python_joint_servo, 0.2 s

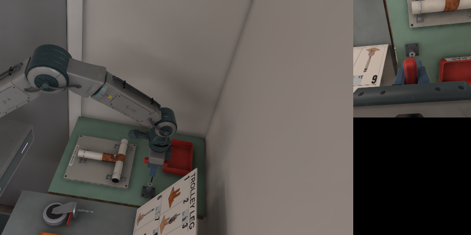R joints 2 41 14 84 -11 57 12, 639 74 128, -1 0 -100, -4 100 0, 17. Torso joints 498. Base. Camera 622 -705 1041, 5 76 -65, 98 10 19
arm.servo_j([0.034, 0.712, 0.247, 1.463, -0.185, 0.998, 0.216])
arm.gripper.move(0.017)
torso.move(0.498)
base.move(0.000, 0.000, 0.000)

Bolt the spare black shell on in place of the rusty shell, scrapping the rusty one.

arm.servo_j([0.033, 0.716, 0.245, 1.478, -0.187, 0.979, 0.218])
arm.gripper.move(0.000)
